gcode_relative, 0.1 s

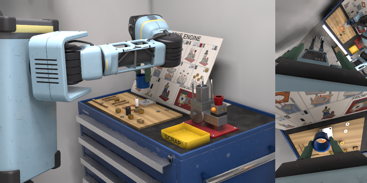R 526 -268 115, 1 1 -100, -56 -83 -1, 53. L 361 -10 478, 0 0 -100, 0 -100 0, 110. Base. Camera -996 -889 558, 88 37 -29, 37 -93 -6

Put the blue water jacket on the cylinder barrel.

T1 G91 G1 X-10.4 Y-18.0 Z9.0 A0.0 B0.0 C0.0 S41.4
